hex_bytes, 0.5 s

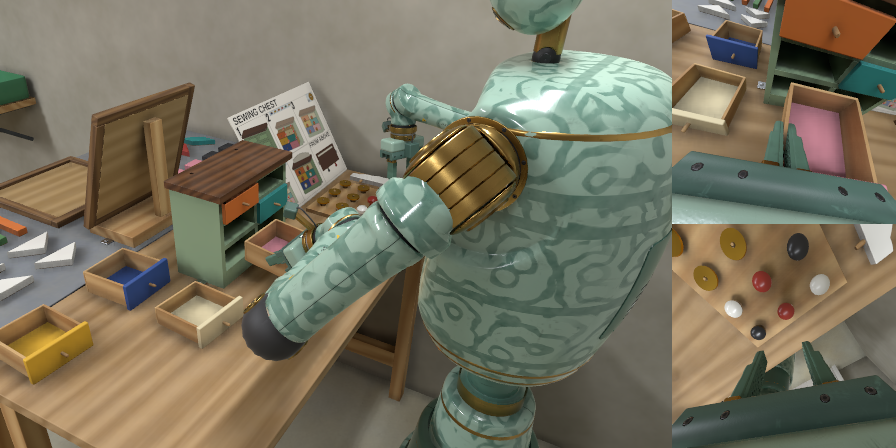R 200 598 1293, 5 99 -13, 81 3 59, 50. L -96 619 940, -67 59 45, 52 -5 85, 5. Base. Camera 716, 2 49 87, 100 -5 0

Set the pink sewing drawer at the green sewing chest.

8008008008008008008BD804C7A99792F75A7D5FEE800800800
